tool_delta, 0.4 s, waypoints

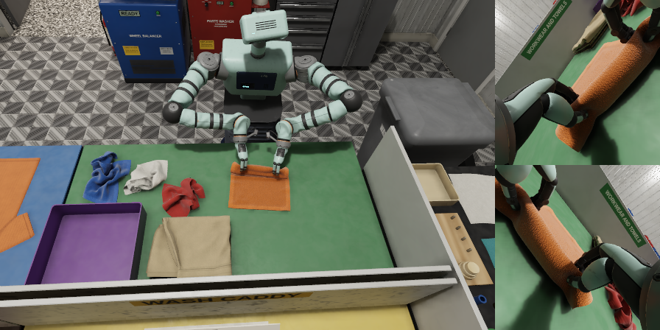R 34 1113 778, -1 97 -25, 10 -24 -96, 8, tips 13 31 103, 17 51 105, 3 51 104. L 184 1115 762, -1 97 -24, 21 24 95, 8, tips 13 -31 103, 18 -51 104, 3 -52 104. Base. Camera 1953, 4 81 58, 100 -5 0

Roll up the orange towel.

R498513498526504500492t500506498i501496499m500498499 L498489498474504499492t500494498i500504499m500501500 B500500500
